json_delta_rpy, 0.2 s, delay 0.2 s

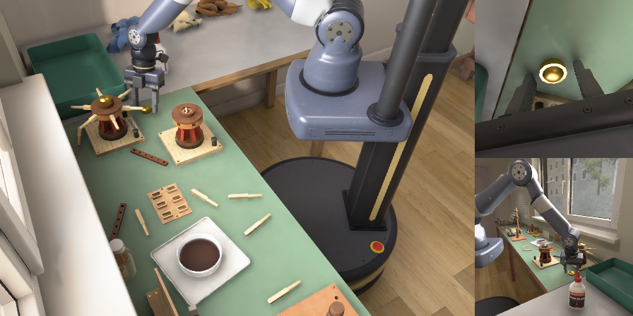R 598 -41 17, 7 25 -97, -96 27 0, 54. Base. Camera 302 968 833, 1 -70 -72, -100 -2 1

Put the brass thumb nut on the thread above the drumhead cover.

{"arm": {"position": {"x": -0.2, "y": 0.1, "z": -0.4}, "rotation": {"roll": 0.0, "pitch": -0.4, "yaw": 0.0}, "grip": 0.03}}
